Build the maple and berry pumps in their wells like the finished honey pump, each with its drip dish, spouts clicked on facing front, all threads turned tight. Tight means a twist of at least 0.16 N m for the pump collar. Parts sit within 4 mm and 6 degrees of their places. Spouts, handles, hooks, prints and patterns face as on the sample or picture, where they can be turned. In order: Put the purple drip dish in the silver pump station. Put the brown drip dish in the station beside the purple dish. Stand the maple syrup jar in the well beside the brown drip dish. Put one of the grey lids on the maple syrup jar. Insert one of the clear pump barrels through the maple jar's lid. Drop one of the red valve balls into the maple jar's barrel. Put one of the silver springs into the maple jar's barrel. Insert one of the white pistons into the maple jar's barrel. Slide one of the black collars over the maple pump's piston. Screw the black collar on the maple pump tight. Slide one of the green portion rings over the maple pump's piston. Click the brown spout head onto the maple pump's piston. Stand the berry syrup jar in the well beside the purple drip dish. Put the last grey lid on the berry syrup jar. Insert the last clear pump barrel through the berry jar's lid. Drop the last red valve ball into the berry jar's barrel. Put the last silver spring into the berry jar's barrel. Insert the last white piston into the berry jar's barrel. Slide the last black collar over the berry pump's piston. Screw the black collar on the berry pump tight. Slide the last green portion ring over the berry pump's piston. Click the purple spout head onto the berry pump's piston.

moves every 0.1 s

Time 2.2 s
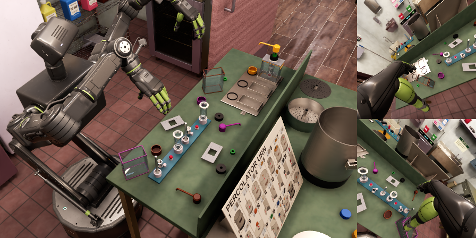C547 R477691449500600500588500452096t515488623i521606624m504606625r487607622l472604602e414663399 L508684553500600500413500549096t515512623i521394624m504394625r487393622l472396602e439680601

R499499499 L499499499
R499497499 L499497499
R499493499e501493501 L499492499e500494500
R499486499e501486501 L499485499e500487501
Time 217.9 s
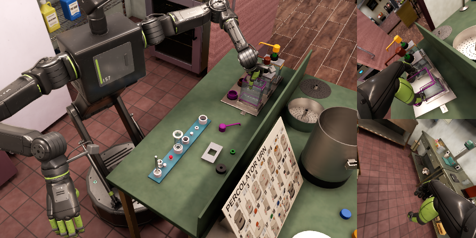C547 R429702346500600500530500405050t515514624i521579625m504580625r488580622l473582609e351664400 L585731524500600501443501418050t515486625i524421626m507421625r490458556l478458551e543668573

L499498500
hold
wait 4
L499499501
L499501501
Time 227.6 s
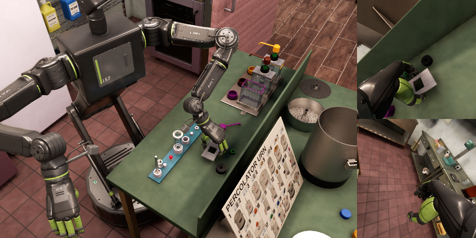C547 R429703346500600500530500405050t515514624i521579625m504580625r488580622l473582609e351664400 L534758450501600500413501549052t515488624i523421625m506421626r490459557l479460552e547674520

L513466518500490500500r499499499l500499499
L520466529500484500500
L525471537500479500500e504486532
L528476542500477500500r500498499l500499499e503490536
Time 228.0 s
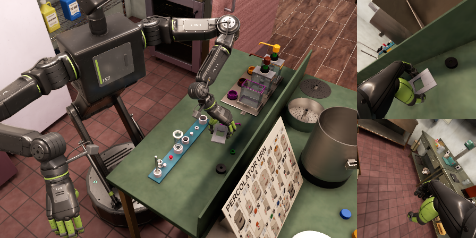C547 R429702346500600500530500405050t515514624i521579625m504580625r488580622l473582609e351664400 L543745463501600499403501525052t515488624i523421625m506421626r490459557l478459551e549667532

L529480543500476500500e501493535
L530482543500475500500e500495536
L531481544500475500500e498497536
L530481544501475500500e496497533
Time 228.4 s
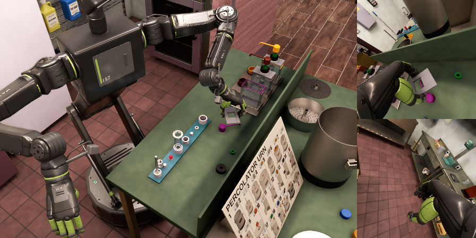C547 R429702346500600500530500405050t515514624i521579625m504580625r488580622l473582609e351664400 L557737483501600499401501488052t515488624i523421625m506421626r490457556l478458551e549665549

L530482543501475500500
L530482543501475500500
L529481543500475500500
L529481544500475499500
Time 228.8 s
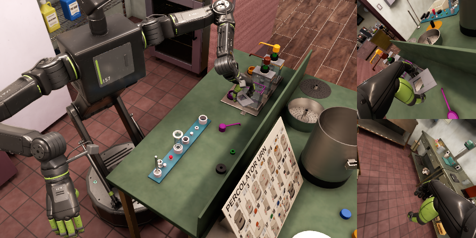C547 R429702346500600500530500405050t515514624i521579625m504580625r488580622l473582609e351665400 L569729501500600500412500452052t515488624i523421625m506421626r490457556l478458551e546666563

L530482544501475499500e493501522
L529485542501476500500
L528490540501477500500
L523501534501481499500
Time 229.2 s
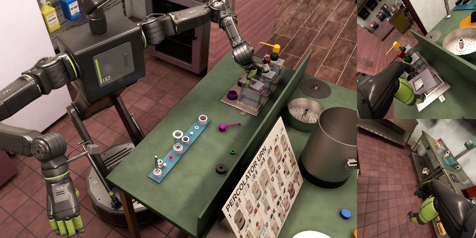C547 R429702346500600500530500405050t515514624i521579625m504580625r488580622l473582609e352664400 L582724520500600500435500424052t515488624i523421625m506421626r490457556l478458551e543667572

L516509525501486499500
L508512513500492499500
L502510505
L499505501
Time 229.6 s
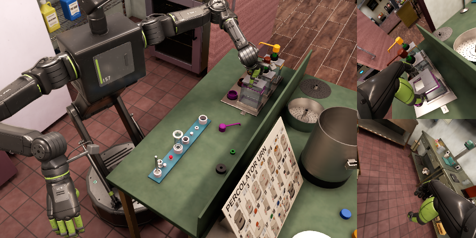C547 R429702346500600500530500405050t515514624i521579625m504580625r488580622l473582609e352664400 L585729525501600501443501418052t515488624i523421625m506421626r490457556l478458551e542669574

L499501500
hold
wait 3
L498498500
hold
